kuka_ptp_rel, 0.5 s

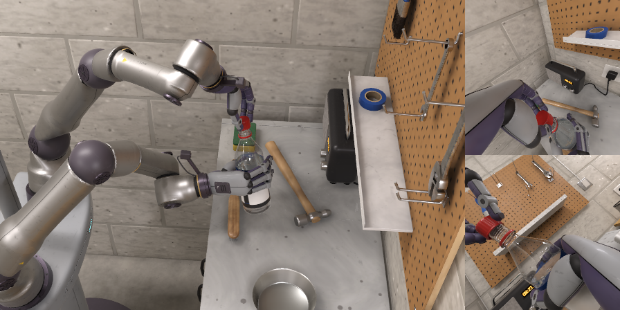R joints -39 51 104 25 -71 45, 624 113 164, 66 75 -3, 72 -63 29, 33, tips 14 17 135, 24 71 137, 5 63 137, -14 72 133. L joints -38 38 53 -48 96 107, 570 114 292, 20 -22 -96, -33 -93 14, 25, tips 17 -34 136, 25 -74 138, 5 -75 137, -14 -71 134. Camera 643 -985 1313, -6 69 -72, 100 9 0

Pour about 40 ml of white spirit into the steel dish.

R: GRIP(18.5)
L: PTP_REL {A1 0.06, A2 -0.31, A3 2.04, A4 0.12, A5 -1.20, A6 1.25}
L: GRIP(9.5)
L: SET_thumb({thumb_x -0.9, thumb_y 5.0, thumb_z 4.0})
L: SET_index({index_x 0.0, index_y -3.0, index_z 2.0})
L: SET_middle({middle_x 0.0, middle_y -2.0, middle_z 1.0})
